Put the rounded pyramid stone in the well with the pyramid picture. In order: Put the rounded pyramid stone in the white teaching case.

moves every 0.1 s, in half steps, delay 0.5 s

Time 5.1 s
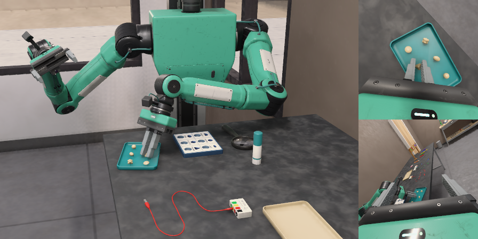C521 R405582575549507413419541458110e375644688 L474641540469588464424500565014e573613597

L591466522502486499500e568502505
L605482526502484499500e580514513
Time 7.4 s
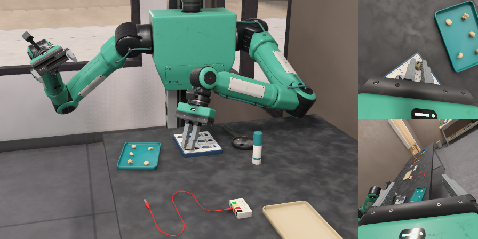C521 R405582575549507413419541458110e375644688 L505638547477589461415500552014e599618603

L502486503
L505472506500500500509
L508452514
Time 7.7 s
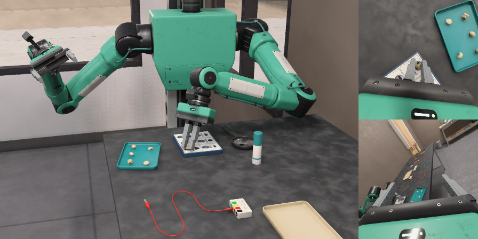C521 R405582575549507413419541458110e375644688 L505638547477589461415500552014e599618603

L513434520500500500512
L516422526
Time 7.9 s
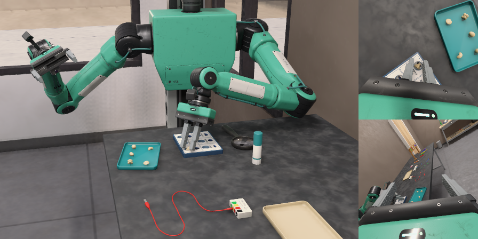C521 R405582575549507413419541458110e375644688 L504638547476589462415499552021e599618603

L520418528500500500508
L518426529
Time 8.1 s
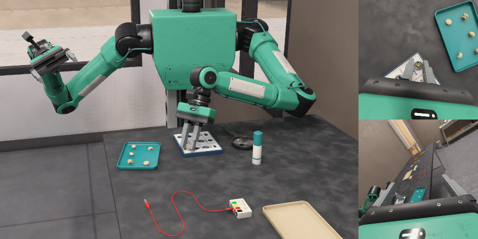C521 R405582575549507413419541458110e375644688 L505637547476589462415500552021e599617602

L516442523
L508468514
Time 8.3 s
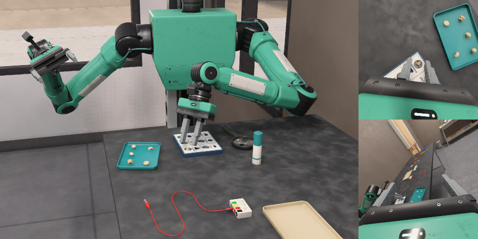C521 R405582575549507413419541458110e375644688 L505633548476589462415499552030e599615602

hold
hold
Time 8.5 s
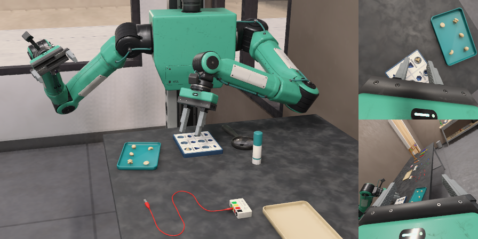C521 R405582575549507413419541457110e375644688 L507625551476589462415499552042e601612601

hold
L502498503
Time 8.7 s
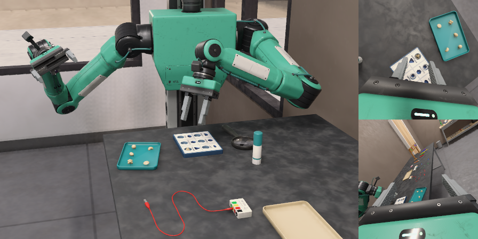C521 R405582575549507413419541457110e375644688 L509617554476589462414499552050e602608600

hold
L502498503
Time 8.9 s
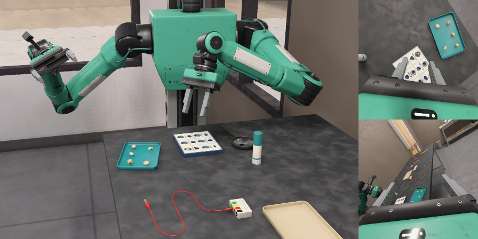C521 R405582575549507413419541457110e375644688 L509613555476589462415499552050e602606599

hold
hold
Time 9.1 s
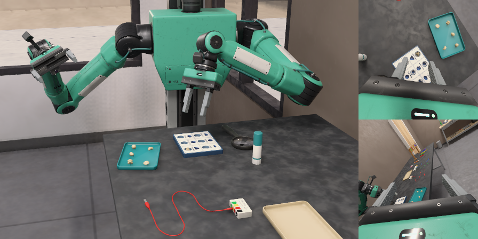C521 R405582575549507413419541458110e375644688 L509613555476589462415499552050e602606599

hold
hold
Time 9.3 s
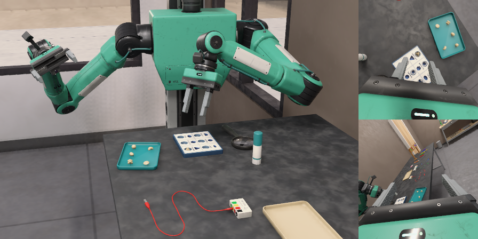C521 R405582575549507413419541458110e375644688 L509613555476589462415499552050e602606599

hold
hold
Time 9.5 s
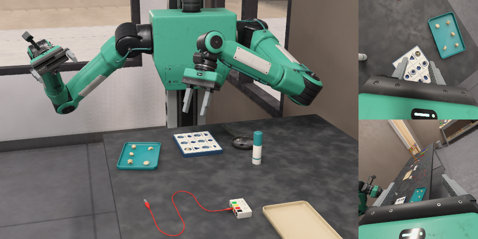C521 R405582575549507413419541458110e375644688 L509613555476589462415499552050e602606599

hold
hold
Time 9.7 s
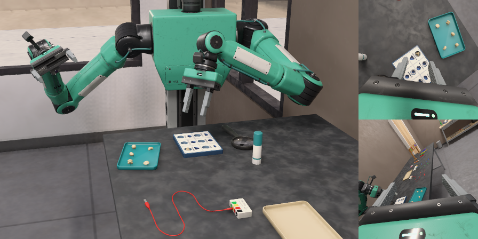C521 R405582575549507413419541458110e375644688 L509613555476589462415499552050e602606599

done
